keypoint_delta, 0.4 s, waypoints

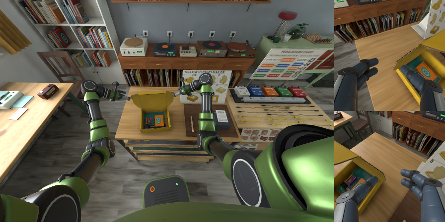R 78 590 601, -46 72 52, 74 -2 68, 49, tips 0 -33 146, 12 33 146, -12 32 147. L -291 590 563, 36 71 61, 85 2 -52, 49, tips 0 34 146, 12 -32 147, -12 -33 147. Base. Head -10 54. Camera 833, 0 81 59, 100 0 0

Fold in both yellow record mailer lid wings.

R472515500506501504493502492t500505500i500495500m500495500 L527515505492501504508502494t500495500i500506500m500505500
